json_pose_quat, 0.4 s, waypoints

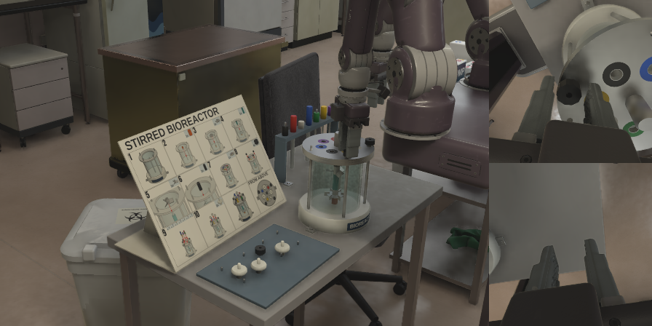R 414 -316 233, 0 0 -100, -1 -100 0, 30. L 290 34 224, 0 0 -100, 82 -57 0, 34. Base. Camera -407 1241 782, 59 -70 -40, -76 -65 0
{"right": {"position": [0.414, -0.316, 0.233], "rotation": [0.001, -1.000, 0.003, -0.001], "gripper": 0.030}, "left": {"position": [0.290, 0.034, 0.224], "rotation": [0.001, 0.885, 0.466, 0.002], "gripper": 0.034}, "base": [0.000, 0.000, 0.000]}

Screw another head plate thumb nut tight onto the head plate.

{"right": {"position": [0.414, -0.315, 0.233], "rotation": [0.001, -1.000, 0.005, -0.001]}, "left": {"rotation": [0.002, 0.884, 0.467, 0.004], "gripper": 0.000}}
